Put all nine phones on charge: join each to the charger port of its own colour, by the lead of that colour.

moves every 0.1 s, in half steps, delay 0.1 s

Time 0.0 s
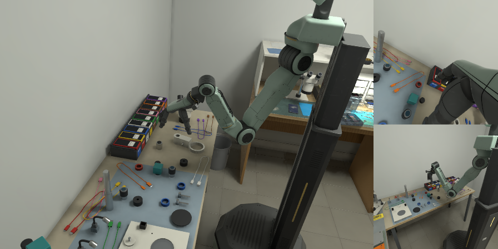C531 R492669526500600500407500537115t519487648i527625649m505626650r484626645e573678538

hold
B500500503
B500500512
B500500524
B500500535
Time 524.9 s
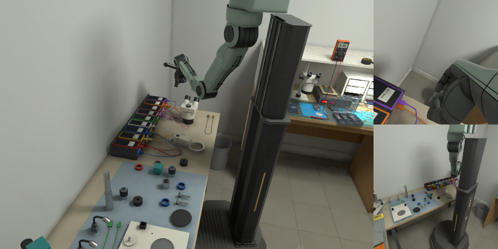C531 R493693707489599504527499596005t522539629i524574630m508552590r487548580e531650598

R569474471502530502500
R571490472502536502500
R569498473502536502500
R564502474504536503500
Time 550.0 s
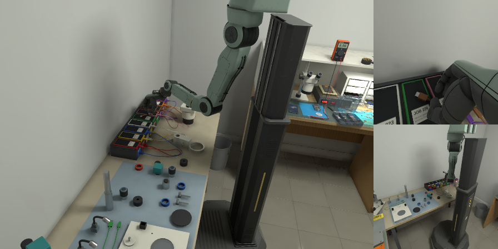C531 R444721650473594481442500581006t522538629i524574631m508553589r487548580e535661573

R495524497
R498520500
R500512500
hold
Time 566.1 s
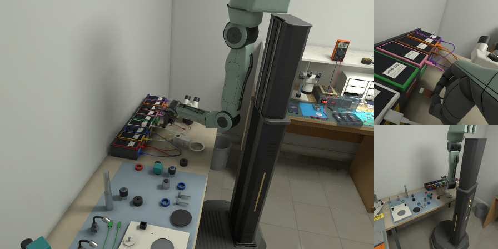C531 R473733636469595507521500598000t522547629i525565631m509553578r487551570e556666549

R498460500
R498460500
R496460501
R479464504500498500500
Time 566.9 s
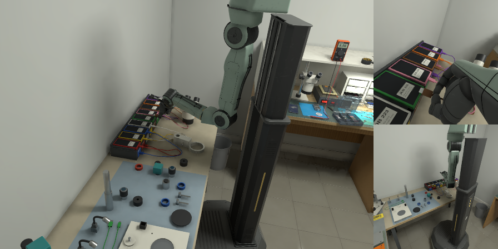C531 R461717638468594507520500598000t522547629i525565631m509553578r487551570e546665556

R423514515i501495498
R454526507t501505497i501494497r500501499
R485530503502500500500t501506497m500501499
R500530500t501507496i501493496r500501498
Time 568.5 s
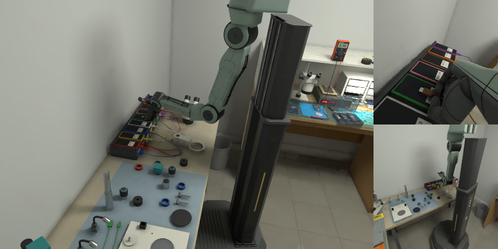C531 R448725641467594507519500598005t523539628i524573631m508552586r487548579e537664561

Rm500501504
Rt499498501
Rt499500500i500498499m500500501
R500494500t500503499i500496498m500500497r500501497
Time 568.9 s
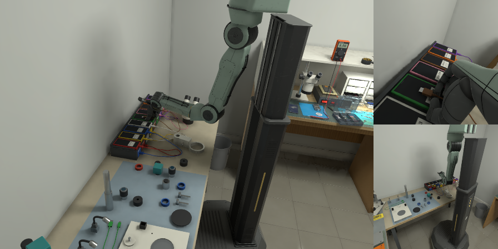C531 R448725641467594507519500598007t522537628i524574631m508553590r487548579e537664561

R500482500m500499496r500500496
R502470500t500501501i500502501m500500501r500500501
R506464499
R513470498
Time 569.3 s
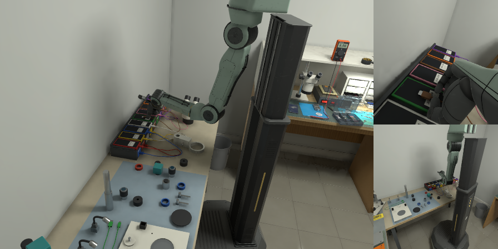C531 R448720641467594507519500598005t522539629i524573630m508552589r487548579e538664560

R517482497
R516492499
hold
hold
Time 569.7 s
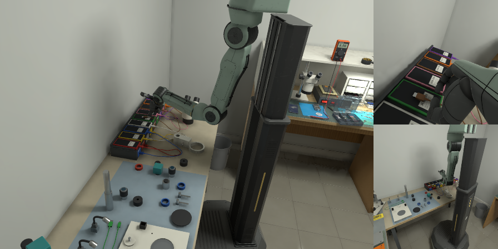C531 R451717641467594507519500598005t522538629i524574631m508552590r487548580e540664559

hold
hold
R489512502500496500500
R479524504500494502500
R481528504500494502500
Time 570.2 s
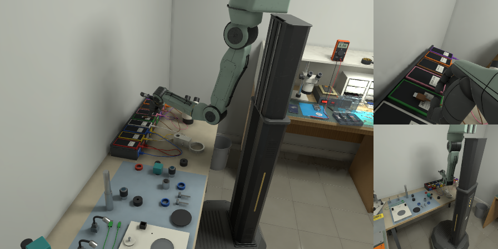C531 R450719641467594506517500599005t522538629i524574631m508552590r487548580e539664560

R489528504
R496526501
R500520500
R500510498
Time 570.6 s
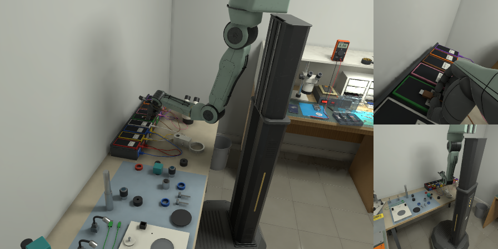C531 R447725642466594505515500599005t522538629i524574631m508552590r487548580e538664561

hold
hold
hold
Rt500503500i500496500
Rt500504500i500495500
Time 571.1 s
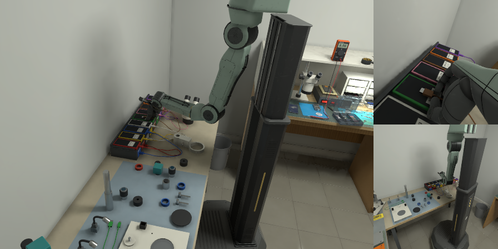C531 R447725641466594505515500599005t522539628i524574631m508552590r487548580e538664561

Ri501495500
Rt500503500i501495500
Rt500499500i500499499
Rt500501499i500497498m500500499r500500499
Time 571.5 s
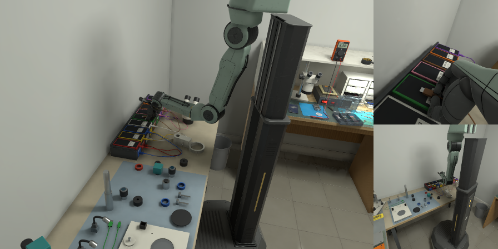C531 R447725641466594505515500599000t523543628i525568631m508552590r487548580e538664561

Rt500504498i501495497m500499496r500500496
Rt500505498i501494498
Rm500500496r500500496
Rt500502500i500499500m500500496r500500497
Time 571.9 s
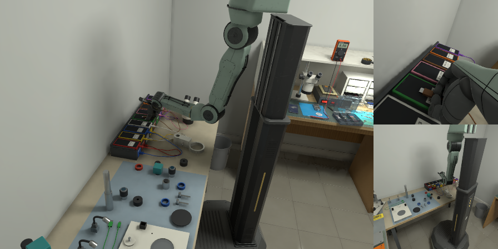C531 R447726641466594505515500599000t523545627i525564629m508552586r487549576e538664561

Rt500501501i500500501m500500496r500500497
Rm500500496r500501497
Rt500501500i500499500m500501498
Rt500502499i500498499r500501499
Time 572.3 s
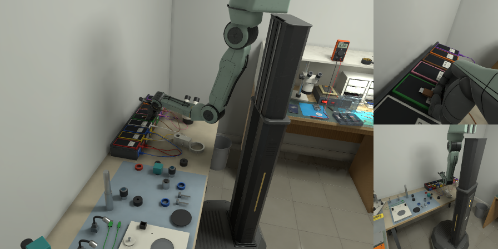C531 R447725641466594505515500599000t523546628i525564630m508552581r487549572e538664561

Rm500501499
R500494500
R502480500r500501499
R519474498500500498500
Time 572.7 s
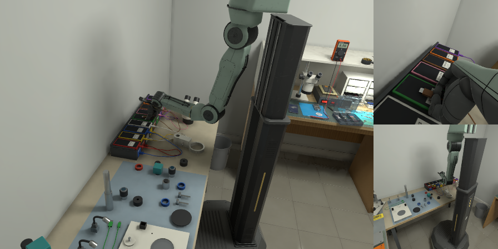C531 R447725641466594505515500599000t523546628i525564630m508553580r487550571e538664561

R549482491499502496500m500500499
R575492484499506496500t500503499i500497499
R590494479499506496500m500500498r500500499
R598496479499508496500t501504498i501496498r500501498
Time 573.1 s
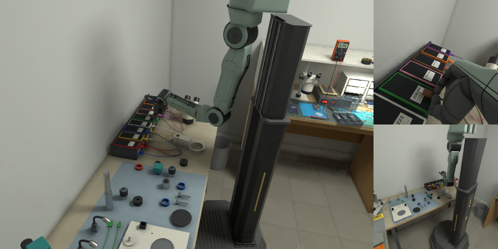C531 R463721638469595506518500598000t523546628i525564630m508553579r487551570e548666554

R598498479499508496500t501505498m500501498r500501498
R598500481499506494500t501506497i501495497m500501498r500501498
R600504481501506494500i501494497
R575518484501504496500
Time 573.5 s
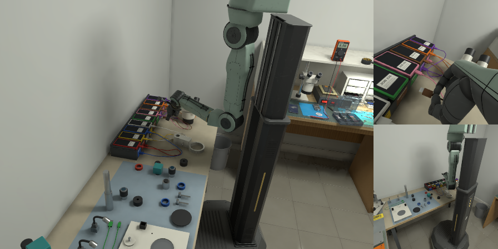C531 R485721634473596507523500597000t523546628i525564630m508554576r487552568e562665543

R530536494t500507497
R483546505
R447550512t500506497
R432546513t501505498i501495498
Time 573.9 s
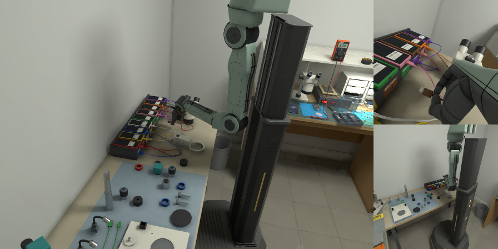C531 R484730634473596507524500597000t522546628i525564630m508554576r487552568e561666545

R432542513t501506497i501494497
R445536509t501507497
R462530507i501493496
R479520504
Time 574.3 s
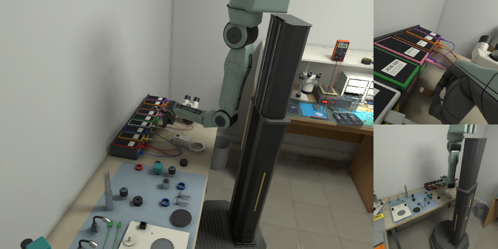C531 R471738637474596507524499597000t522546628i525564631m508554576r487552568e551666552

R491508502
Rt501506497i501494497
Rt501504498i501496498
Ri501497498m500500501
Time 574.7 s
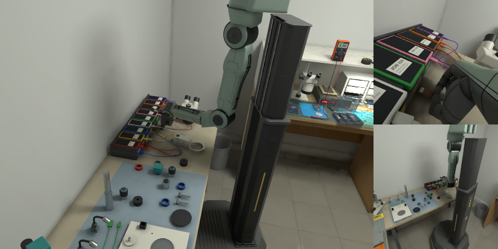C531 R470740637474596507524499597000t522546628i525564631m508554576r487552568e550666553

R498500500m500499502r500499501
R494500499500496502500r500499502
R492500500500494502500
hold
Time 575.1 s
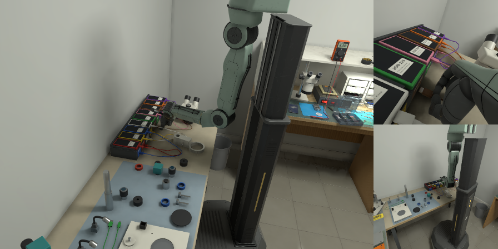C531 R469740637473596506521500598000t522546628i525564631m508553578r487551569e550666553

R500500500
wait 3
R496500501
R493502503
R491502504
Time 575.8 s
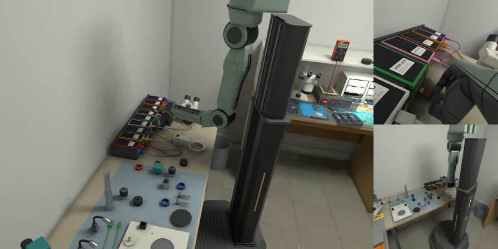C531 R469740637472596506521500598000t522546628i525564631m508553578r487551570e549666554

R491500502
hold
Ri500496498
Rt501505498i501495498m500500499r500500499
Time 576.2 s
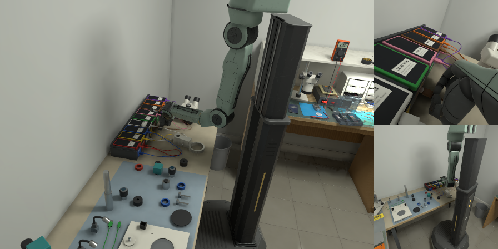C531 R468740637473596506521500598000t522546628i525564631m508553578r487551570e548665554

Ri501494497m500501499
R496500501t501507497i501493496
R492498500500502498500t502511495i502490494
R488496500t502511494m500500499r500501499
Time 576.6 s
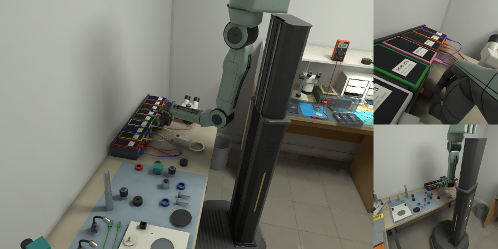C531 R468740637473596506522500598000t522546629i525564631m508554577r487551569e548665555

R484496501500502498500i502489493
R479496502
R475498501
R475498503
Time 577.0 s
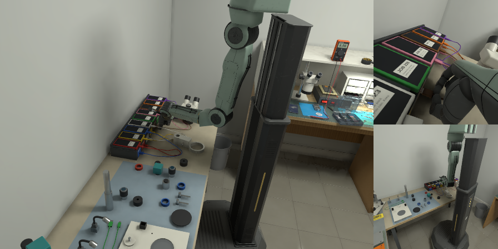C531 R467740638475597507523499597000t521547628i525565631m508554576r487552568e546665556

R475496503
R477496503
hold
hold
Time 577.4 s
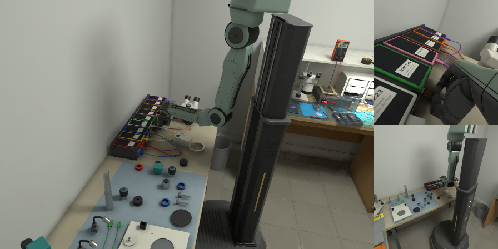C531 R466740638474596507524499597000t521547628i525565631m508554576r487552568e546665556

hold
R481496502500498502500
R479496502
hold
